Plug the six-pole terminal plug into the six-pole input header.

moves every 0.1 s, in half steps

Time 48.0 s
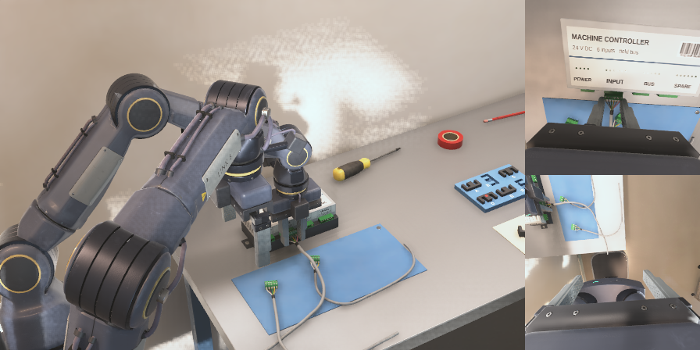C535 R486684466500600500544500410110e456632395 L506753545500600500590500543027e441655523

L476502545
L476502547
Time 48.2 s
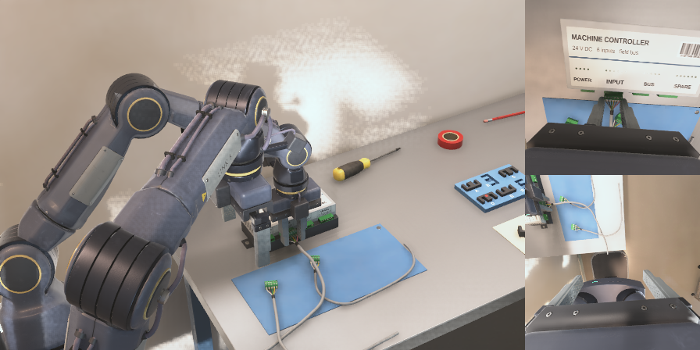C535 R486684466500600500544500410110e456632395 L506753545501600499590500543027e440655524

L476502547511498506500
L476502545
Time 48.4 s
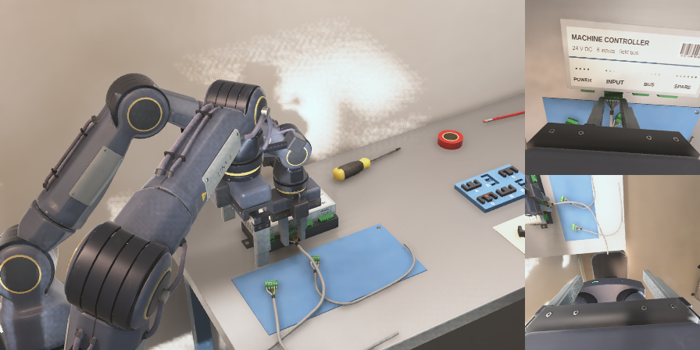C535 R486684466500600500544500410110e456632395 L506753545500600499590500543027e440656524

L483502532510498504500
L489500518506498503500
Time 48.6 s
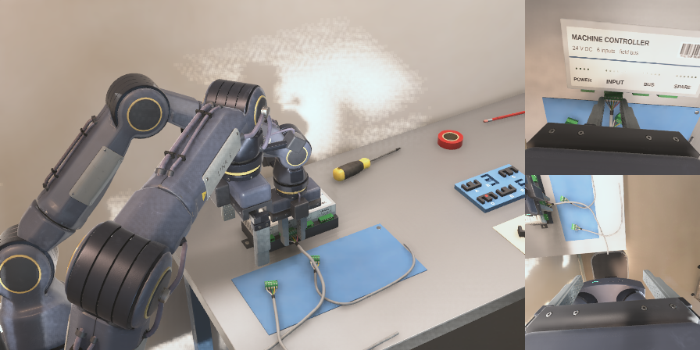C535 R486684467500600500544500410110e456632395 L506753545501600499590500543027e440655524

L492500509504498503500
L498500500502498500500
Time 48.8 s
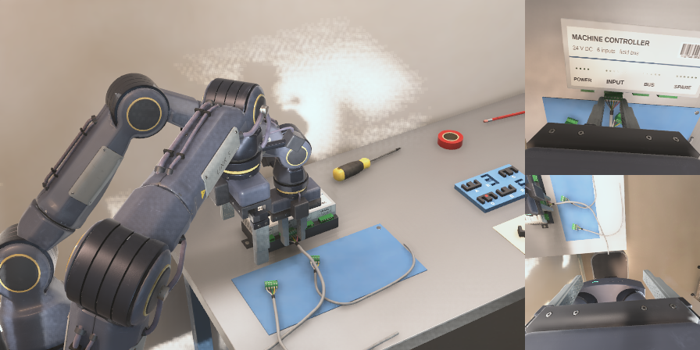C535 R486684467500600500544500410110e456632395 L506753545501600499590500544027e440656524

L499498496
R498500498 L501498492500500500500
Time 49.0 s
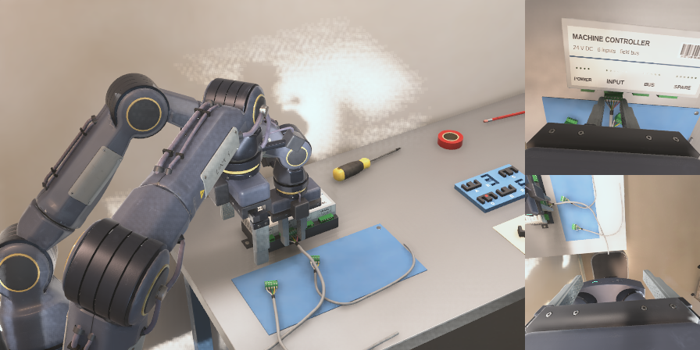C535 R486684467500600500544500410110e456632395 L506753545500600500590500544027e440655523

R498500498 L502498490
hold
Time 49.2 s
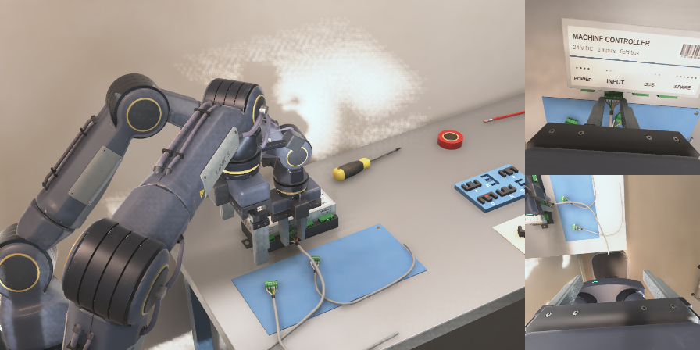C535 R486684467500600500544500410110e456632395 L506753545500600500590500544027e441656523

hold
L501498494
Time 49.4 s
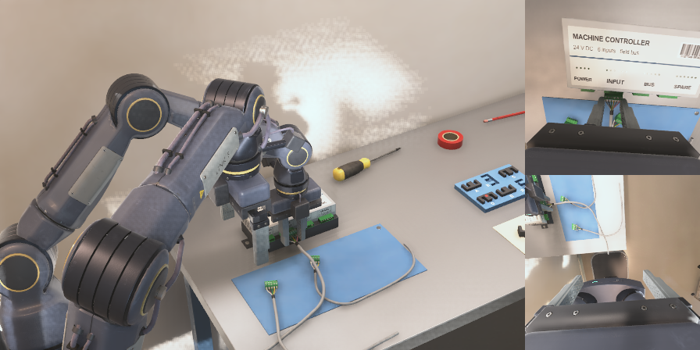C535 R486684467500600500544500410110e456632395 L506753545500600500590500544027e441656523

L498498498498500500519
L498498498
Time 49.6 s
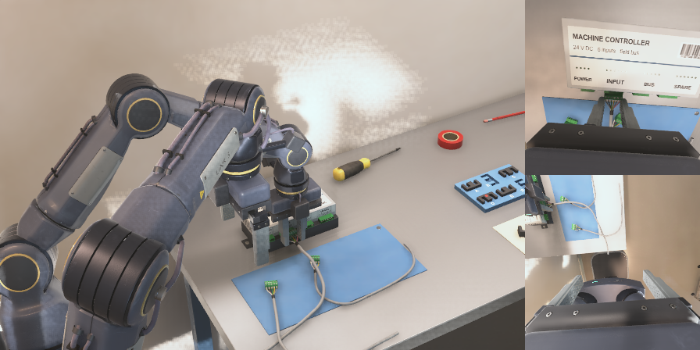C535 R486684467500600500544500410110e456632395 L506753545500600500590500544027e441656523

L498498500
hold
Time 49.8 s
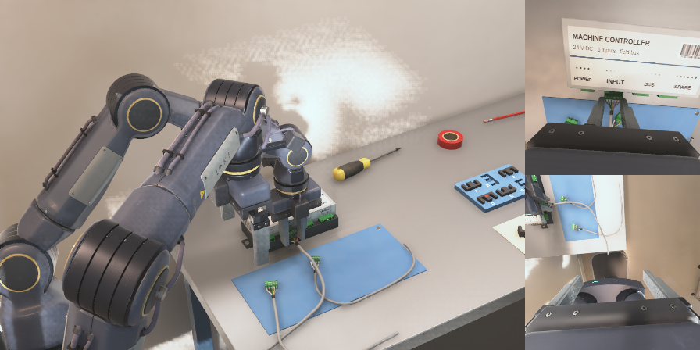C535 R486684467500600500544500410110e456632395 L506752544500600499590500544034e441656523

hold
hold
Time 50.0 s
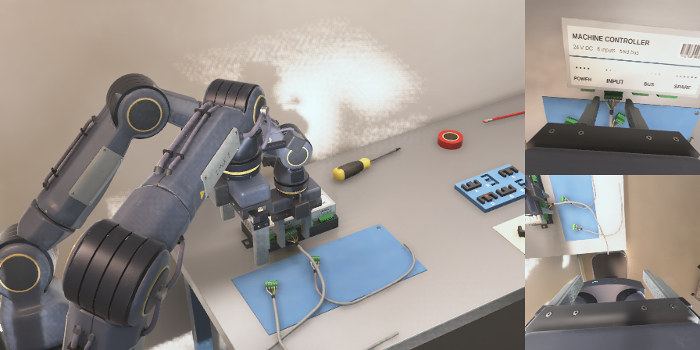C535 R486684467500600500544500410110e456632395 L506752545500600499590500544046e441656523

L498498498
L498486498
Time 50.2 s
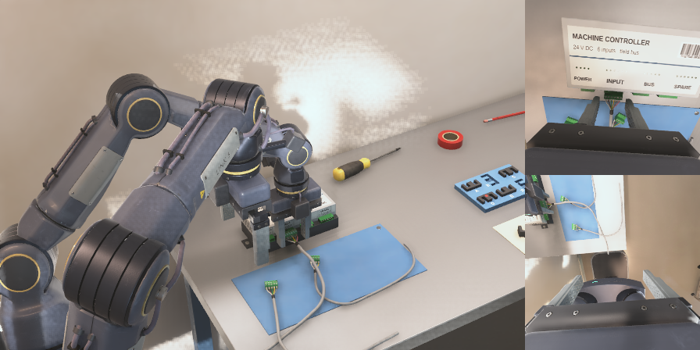C535 R486684467500600500544500410110e456632395 L506752544500600499590500544046e441656523

L498472498
R498498498 L501452494
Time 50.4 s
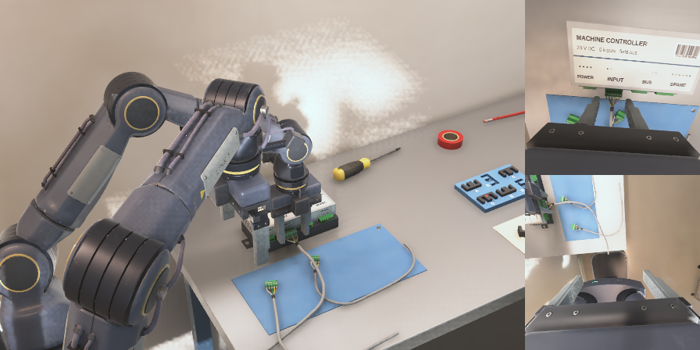C535 R486684467500600500544500410110e456632395 L506749544500600499590500544046e440655523

L504440490
L504434487
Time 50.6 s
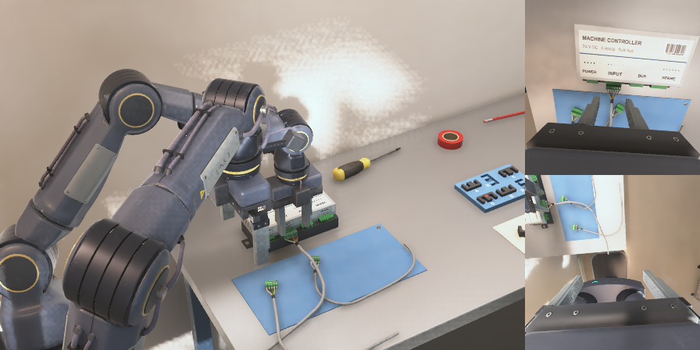C535 R486684467500600500544500410110e456632395 L507742543500600499590500544046e438653522

L505434485
L507446485
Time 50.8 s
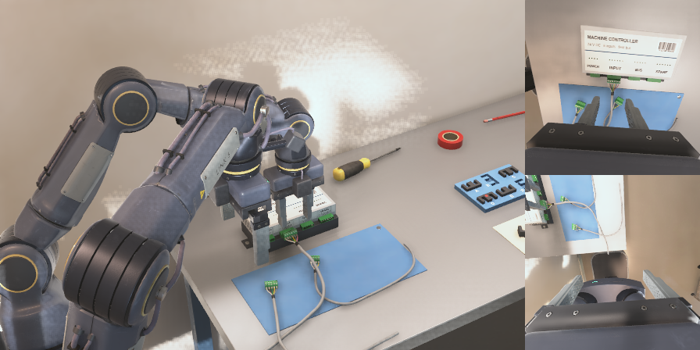C535 R486684467500600500544500410110e456632395 L507735542500600499590500544046e437651520

L506462487
L504478490
